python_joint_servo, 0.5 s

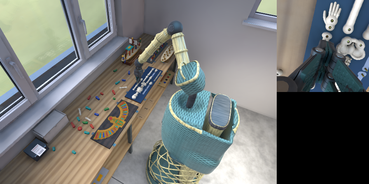R joints 150 30 -9 118 -41 -32 108, 604 -447 48, 0 1 -100, -100 9 0, 0. Torso joints 523. Base. Camera 63 809 1348, 27 -63 -73, -91 -41 1
arm.servo_j([2.614, 0.527, -0.149, 2.057, -0.717, -0.558, 1.882])
arm.gripper.move(0.000)
torso.move(0.523)
base.move(0.000, 0.000, 0.000)

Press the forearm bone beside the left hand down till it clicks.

arm.servo_j([2.540, 0.528, -0.143, 2.044, -0.738, -0.502, 1.899])
base.move(0.000, 0.000, -0.001)
